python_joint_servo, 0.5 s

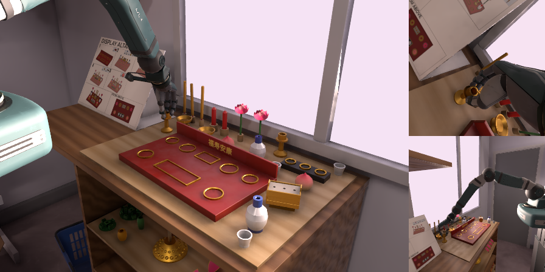R joints -7 64 79 0 0, 732 98 77, 0 0 -100, 99 12 0, 23, tips 15 23 124, 24 60 126, 6 63 126. Torso joints 828. Base. Camera -196 -553 509, 80 43 -42, 48 -88 1
arm.servo_j([-0.122, 1.121, 1.375, -0.001, 0.001])
arm.gripper.move(0.023)
arm.move_thumb(0.015, 0.023, 0.124)
arm.move_index(0.024, 0.060, 0.126)
arm.move_middle(0.006, 0.063, 0.126)
torso.move(0.828)
base.move(0.000, 0.000, 0.000)

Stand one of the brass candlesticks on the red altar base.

arm.servo_j([-0.123, 1.120, 1.376, -0.001, 0.001])
arm.gripper.move(0.006)
arm.move_thumb(0.016, 0.033, 0.122)
arm.move_index(0.023, 0.055, 0.124)
arm.move_middle(0.006, 0.057, 0.124)
